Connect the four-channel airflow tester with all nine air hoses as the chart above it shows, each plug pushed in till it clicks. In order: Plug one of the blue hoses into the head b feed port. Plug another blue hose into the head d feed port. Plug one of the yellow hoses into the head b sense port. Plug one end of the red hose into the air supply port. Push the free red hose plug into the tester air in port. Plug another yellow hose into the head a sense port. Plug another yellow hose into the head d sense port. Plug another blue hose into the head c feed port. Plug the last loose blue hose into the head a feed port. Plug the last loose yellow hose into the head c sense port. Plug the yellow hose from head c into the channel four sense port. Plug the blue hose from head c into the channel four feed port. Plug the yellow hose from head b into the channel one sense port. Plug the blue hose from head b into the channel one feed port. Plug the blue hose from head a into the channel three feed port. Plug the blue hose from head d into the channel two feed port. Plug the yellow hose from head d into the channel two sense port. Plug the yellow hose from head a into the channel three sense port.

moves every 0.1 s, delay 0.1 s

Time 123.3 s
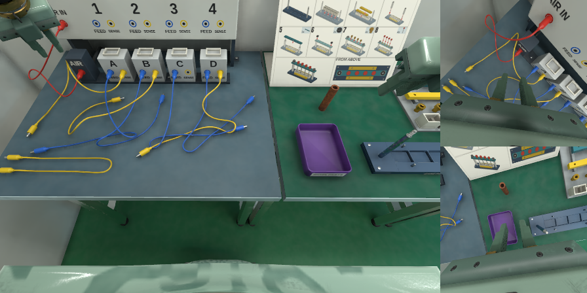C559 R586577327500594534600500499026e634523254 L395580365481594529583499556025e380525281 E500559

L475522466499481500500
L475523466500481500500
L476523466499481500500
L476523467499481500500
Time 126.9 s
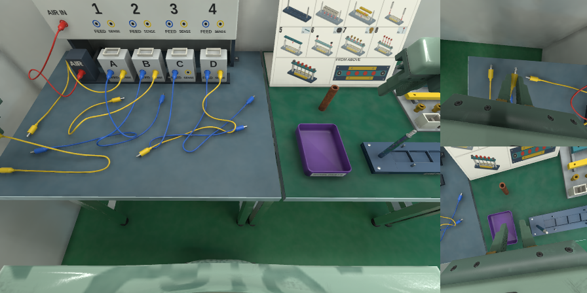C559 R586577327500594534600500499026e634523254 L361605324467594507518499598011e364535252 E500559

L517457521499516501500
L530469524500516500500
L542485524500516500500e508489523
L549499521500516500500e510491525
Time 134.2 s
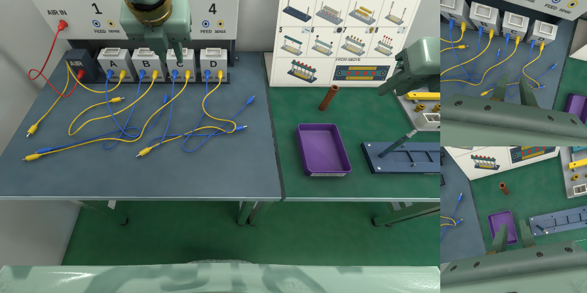C559 R586577327500594534600500499026e634523254 L473574352501594534600499499025e409517301 E500559

hold
hold
hold
B502500500
B506500500
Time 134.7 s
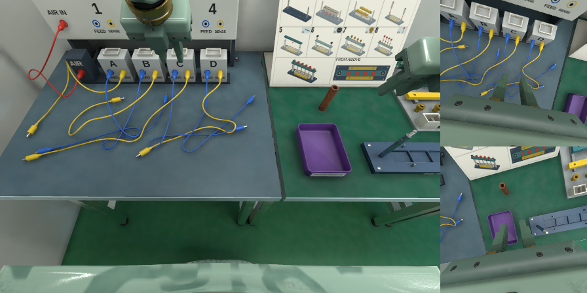C559 R586577327500594534600500499026e634523254 L474574352501594534600499499025e409517301 E500559

B511500500
B515500500
B517500500
B520500500
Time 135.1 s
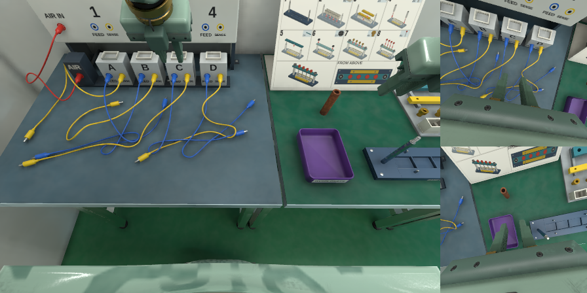C559 R586577327500594534600500499026e634523253 L474574352501594534600499499025e409517299 E500559

B523500500
B524500500
B524500500
B524500500
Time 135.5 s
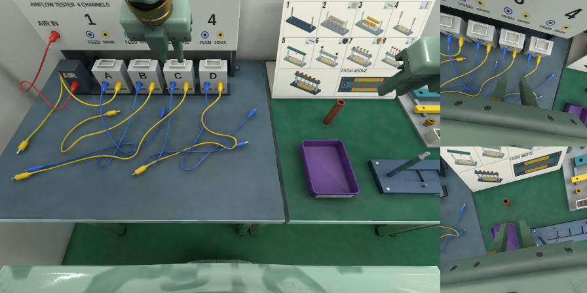C559 R586577327500594534600500499026e634523253 L474574352501594534600499499025e409517299 E500559

B522500500
B520500500
B517500500
B514500500
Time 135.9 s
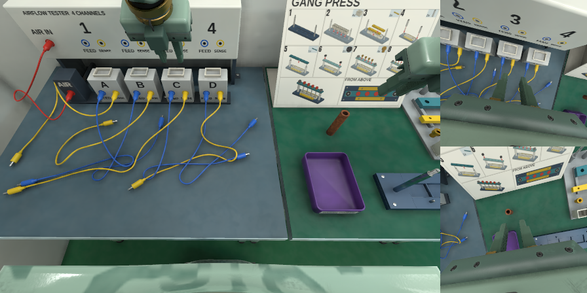C559 R586577327500594534600500499026e634523253 L474574352501594534600499499025e409517299 E500559

B510500500
hold
hold
hold
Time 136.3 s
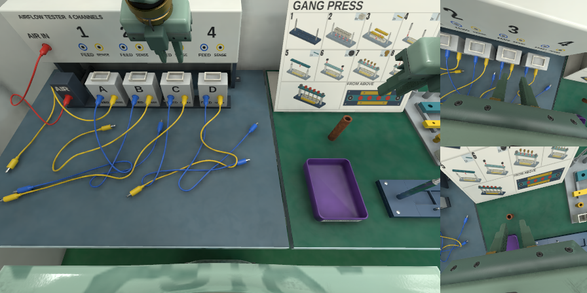C559 R586577327500594534600500499026e634523254 L474574352501594534600499499025e409517300 E500559

hold
hold
hold
L500499500
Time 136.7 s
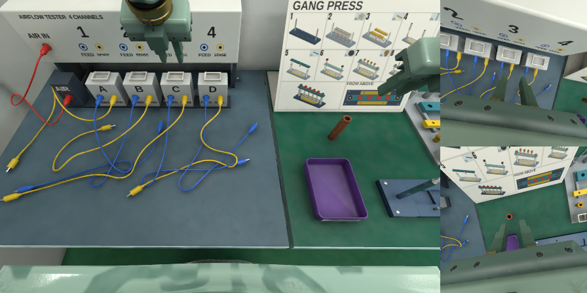C559 R586577327500594534600500499026e634523254 L474574352501594534600499499025e409517300 E500559

L501498502502501499500
L501497505504502498500
L501496509505503498500
L503495512507504497500e495501498
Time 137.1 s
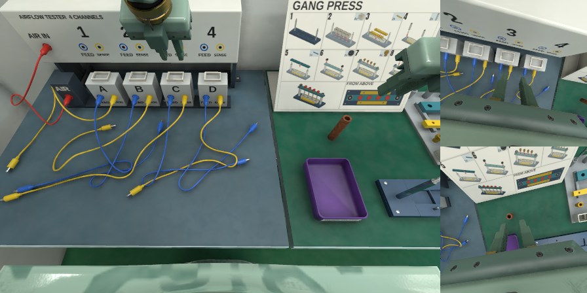C559 R586577327500594534600500499026e634523254 L474573354503593537600498497025e408518300 E500559

L504492514509505496500e493501497
L504489517511506496500e492504497
L504487519514507495500e490505496
L505484520516509495500e489503495
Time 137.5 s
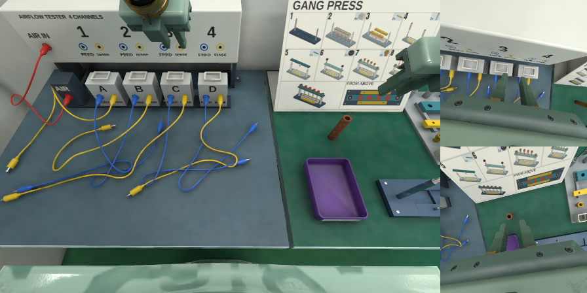C559 R586577327500594534600500499026e634523254 L476570361512586549599494488025e406519300 E500559

L505480521518511496500e488506495
L506476522520512496500e489505495
L506472521522513496500e486506493
L507466518525515497500e486508493
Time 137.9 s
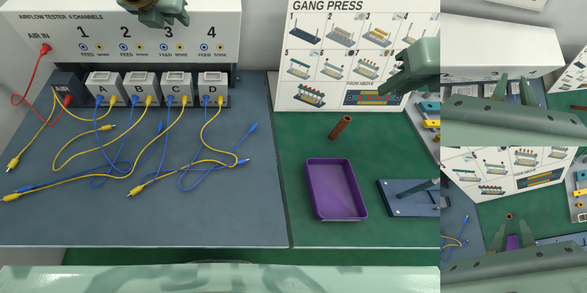C559 R586577327500594534600500499026e634523254 L478561370526569567595493470025e401521298 E500559

L506464514527517499500e485508492
L505462511529518502500
L503462505530519504500
L502464499532520507500
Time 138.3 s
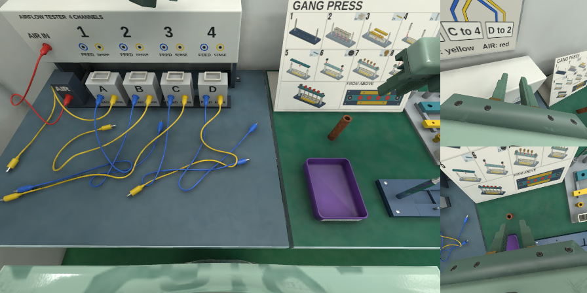C559 R586577327500594534600500499026e634523254 L481545376545539580584511447025e395524294 E500559

L499469493535520511500e482512487
L497475486536520515500
L497482479536520519500
L496490473537521521500
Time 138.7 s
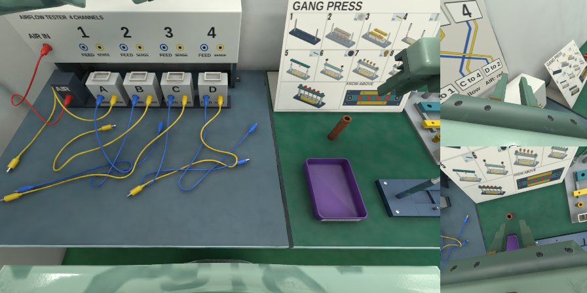C559 R586578327500594534600500499026e634523254 L481533372565510576560554442025e387528289 E500559

L496498467538521524500
L494508463537520526500
L493518459537521528500
L490528458535522530500e483511478
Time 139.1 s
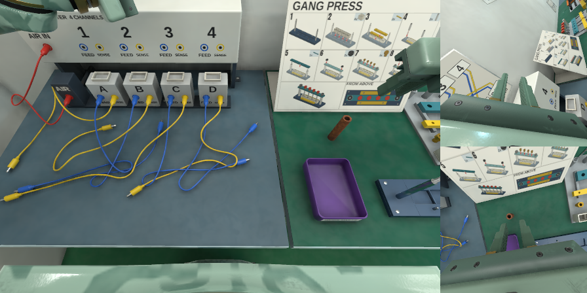C559 R586578327500594534600500499026e634523254 L478534357583501555517595473025e379533280 E500559

L486539457533522532500e484510477
L480547458531522533500e485508476
L473553459529522534500e486506475
L466558461526523536500e487505475
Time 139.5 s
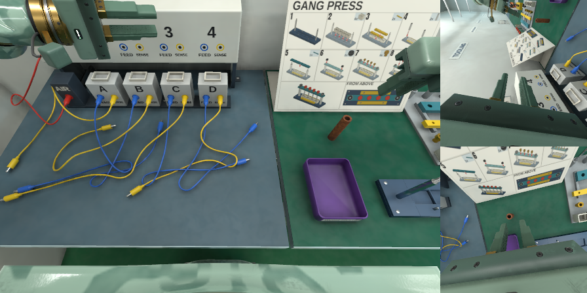C559 R586577327500594534600500499026e634523254 L469555337592527530465589529025e370538267 E500559

L460559464521522536500e489504476
L453558467518522536500e491502478
L446556469515522536500e491500477
L441551471511521535500e493499479
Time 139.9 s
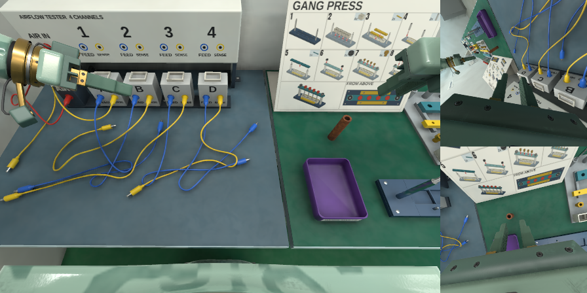C559 R586577327500594534600500499026e634523254 L453577325578561517444554563025e367539259 E500559

L437545473507519534500e493499478
L435539473504517533500e494499478
L434531473501516531500
L435524474499514530500
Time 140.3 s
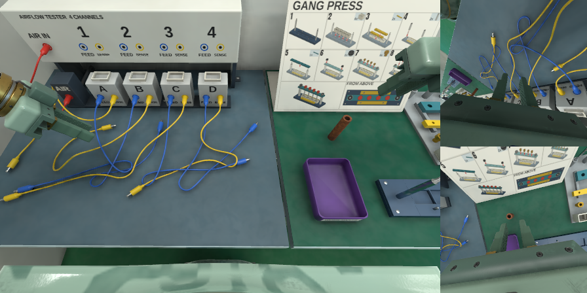C559 R586577327500594534600500499026e634523254 L426595313544589508446519582025e363538249 E500559

L438517475497512528500
L442511476496510526500
L446506477495509523500
L452502478494507521500
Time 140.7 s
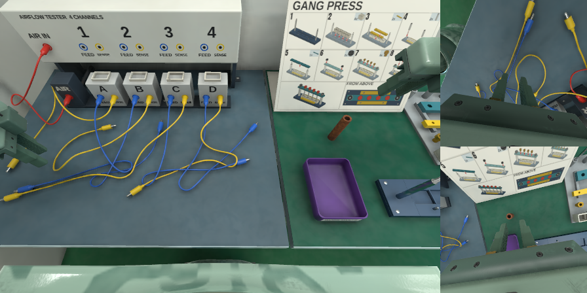C559 R586577327500594534600500499026e634523254 L400602303508600500456503590025e362537240 E500559

L457499479494505519500
L463497481495504516500
L469496483495503514500
L474495486495502512500
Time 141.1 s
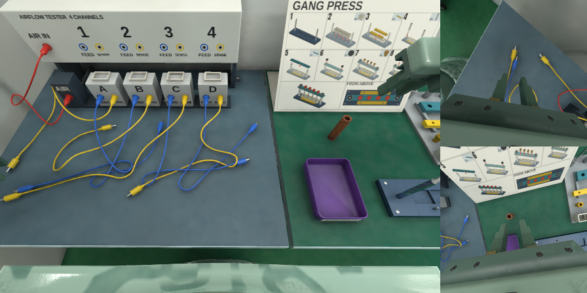C559 R586577327500594534600500499026e634523254 L382602295482598493463499593025e361535234 E500559

L480495489496501509500
L484496490497501507500
L489497493498501505500
L494498496498500503500
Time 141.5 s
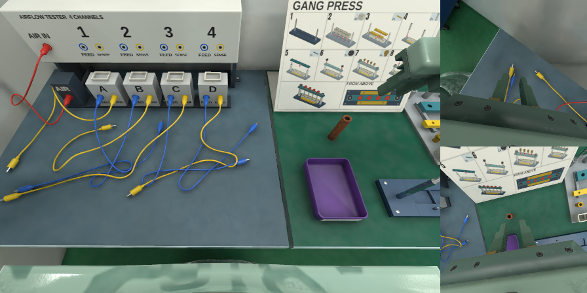C559 R586577327500594534600500499026e634523254 L374600290470595489465500594025e361534231 E500559

L498499498499500502500
hold
hold
hold
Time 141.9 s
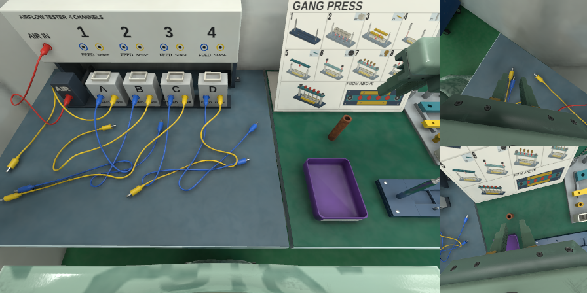C559 R586577327500594534600500499026e634523254 L373600289468594488465500594025e361534231 E500559

hold
L500500501
L500501501
hold
hold
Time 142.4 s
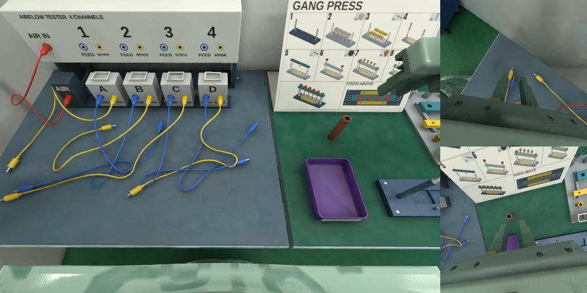C559 R586577327500594534600500499026e634523254 L373600290468594488465500594025e361534231 E500559

hold
L500513499
L500526499
L500531499500500499500
L500528500
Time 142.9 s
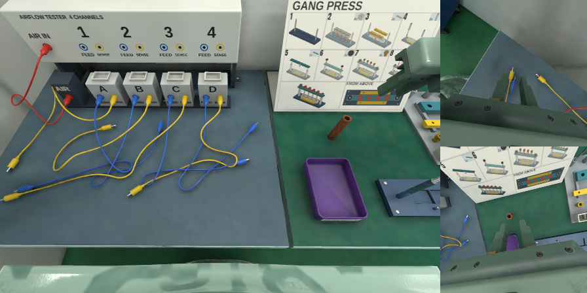C559 R586577327500594534600500499026e634523254 L373606290468594488465500594025e361535233 E500559

L500517500
hold
hold
hold
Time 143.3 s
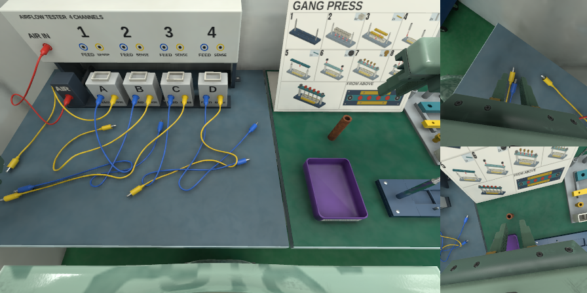C559 R586577327500594534600500499026e634523254 L373614290468594488465500594025e361537235 E500559

hold
L494502497501500500492
L489505494
L492510495
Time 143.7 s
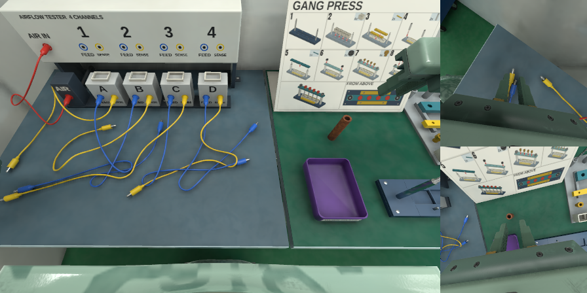C559 R586577327500594534600500499026e634523254 L371614289468594488465500594017e361536234 E500559

L497515498
L500517500
L501517500
L502516500
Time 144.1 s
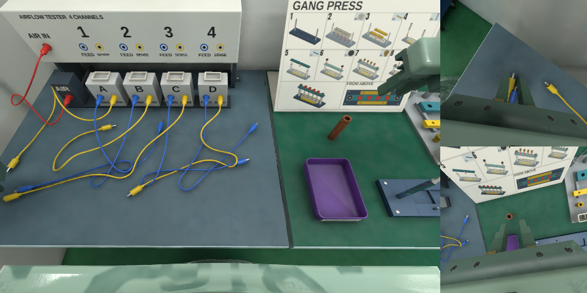C559 R586577327500594534600500499026e634523254 L370621288468594488465500594017e361537234 E500559

L504513501500500500500
L507507502
L509502503
L506499502
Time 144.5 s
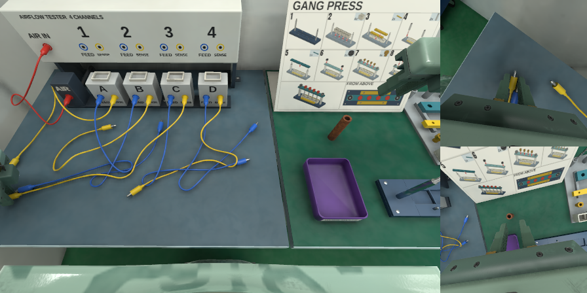C559 R586577327500594534600500499026e634523254 L372626289468594488465500593017e362539238 E500559

L502499501
hold
hold
hold
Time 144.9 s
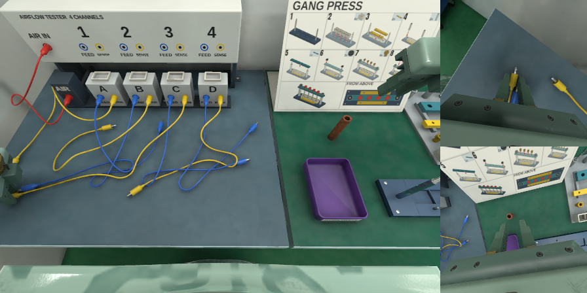C559 R586577327500594534600500499026e634523254 L373625289468594488465500594017e362540239 E500559

L500501499500499500500
L499502499
hold
hold
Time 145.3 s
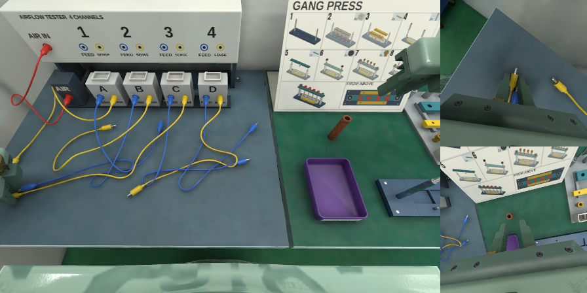C559 R586577327500594534600500499026e634523254 L373626289468594488464500593017e362540239 E500559

L500500499500500500482
hold
hold
hold
L500492502500501500500
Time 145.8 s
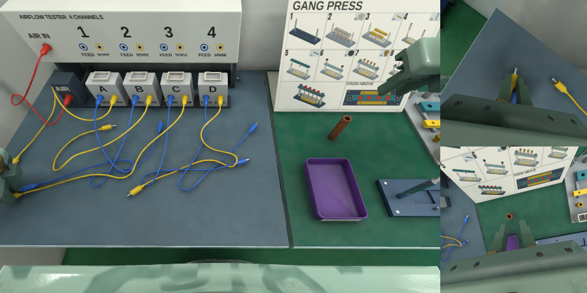C559 R586577327500594534600500499026e634523254 L373626289468594488464500593011e362540239 E500559

L499476507500503500500
L499461513500508500500
L500453516499513500500
L500450517499516500500
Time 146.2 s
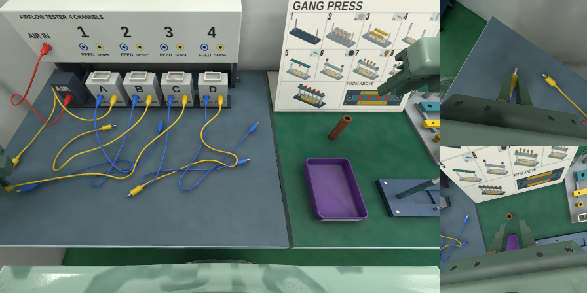C559 R586577327500594534600500499026e634523254 L372616292468594490470500595011e361538237 E500559

L501449517500517500500
L507451519500517500500
L516456521500517501500
L528465522500517501500
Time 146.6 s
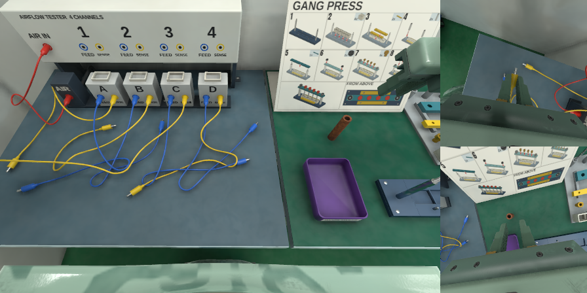C559 R586577327500594534600500499026e634523254 L374595300467594498494500600011e361535236 E500559

L539478522499517500500
L547487522499518500500
L550493521500517500500e509504540
L551496520500517499500e513501542
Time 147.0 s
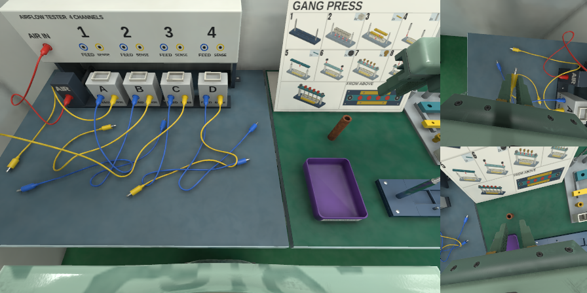C559 R586577327500594534600500499026e634523254 L389584309466594506520500598011e363537249 E500559

L552497520500517499500e516497543
L551497520500517499500e518493541
L551496520501517499500e523489541
L552496519500517499500e525490540
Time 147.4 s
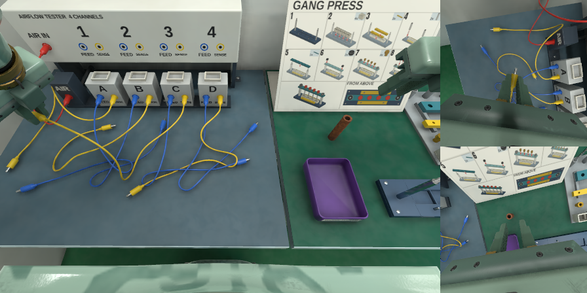C559 R586577327500594534600500499026e634523254 L411582318469594515544501590011e370536267 E500559

L551497519500517499500
L552497520500518499500e531493537
L552497519500518499500e531491533
L551496519501517499500
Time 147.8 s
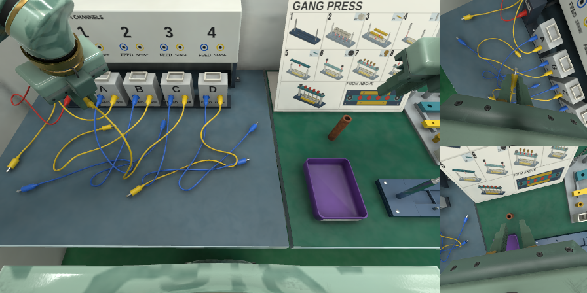C559 R586577327500594534600500499026e634523254 L434581327474594522566501576011e382532284 E500559

L552496519501517499500
L552497519500517499500
L552497519500518499500
L552496519500518499500
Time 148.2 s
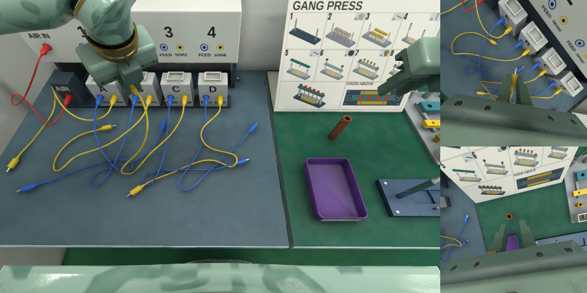C559 R586577327500594534600500499026e634523254 L456579335480594528582501557011e398529297 E500559

L552496519501518499500
L552497519501517499500e538504515
L551497520500517498500
L550499523500517498500
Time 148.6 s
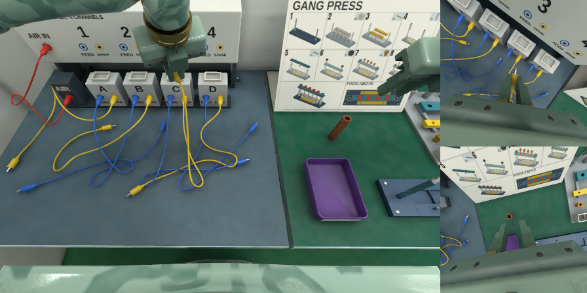C559 R586577327500594534600500499026e634523254 L479578343488594532594501533011e416529305 E500559

L546501527501517499500
L536507535501516499500
L521515543501514499500
L508515536501510499500
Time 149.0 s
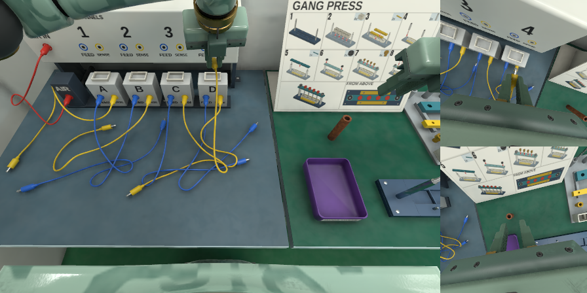C559 R586577327500594534600500499026e634523254 L498579355496594533600501509011e433530309 E500559

L501508518
hold
hold
hold
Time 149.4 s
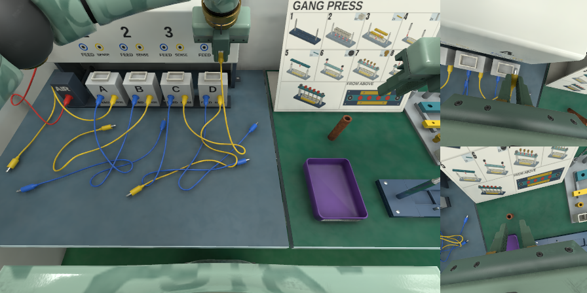C559 R586577327500594534600500499026e634523254 L501583364500594534600500500011e438533309 E500559

hold
hold
hold
hold
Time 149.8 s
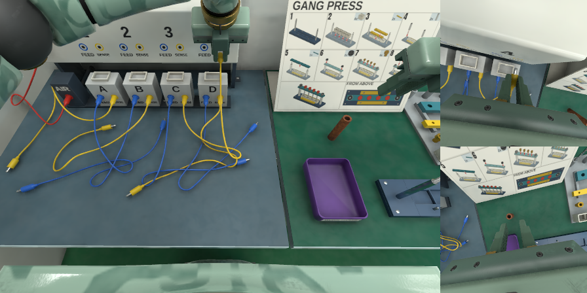C559 R586577327500594534600500499026e634523254 L500583364500594534600500500011e438533309 E500559

hold
hold
L500499504499500500500e503504500
L500499508
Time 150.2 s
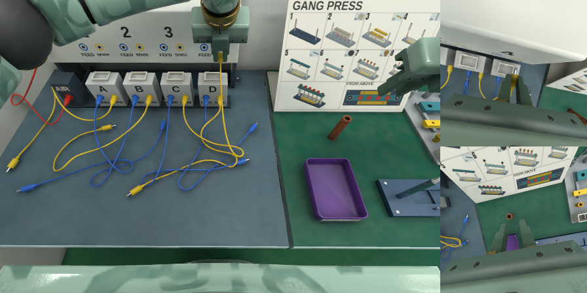C559 R586577327500594534600500499026e634523254 L500583365500594534600500500011e438533309 E500559

L500500509499501500500
L500499508
L500499508
L500499508
